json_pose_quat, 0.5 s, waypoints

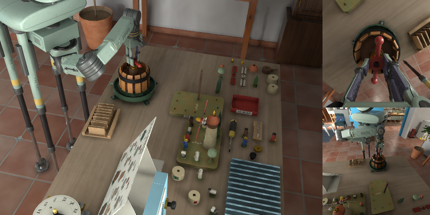R 437 262 207, -1 1 -100, -7 -100 -1, 34. Base. Camera 1572 -804 1251, -49 56 -66, 74 67 2
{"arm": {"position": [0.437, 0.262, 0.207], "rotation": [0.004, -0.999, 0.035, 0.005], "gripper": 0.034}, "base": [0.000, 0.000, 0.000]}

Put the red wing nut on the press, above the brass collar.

{"arm": {"position": [0.440, 0.263, 0.207], "rotation": [0.001, -0.938, 0.347, -0.002], "gripper": 0.025}}
